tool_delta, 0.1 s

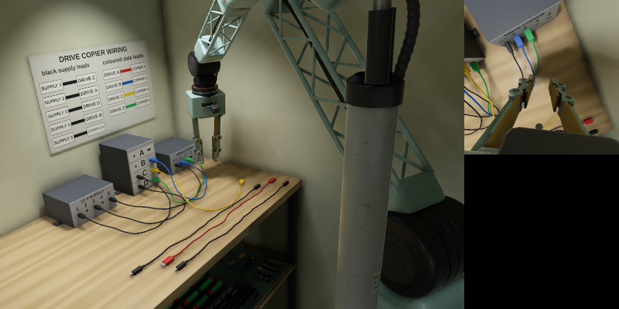R -116 524 1322, -4 100 8, 94 1 35, 40. Base. Camera 613, -2 37 93, 100 5 0

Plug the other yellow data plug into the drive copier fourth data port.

R460530497497498531500 B500500500
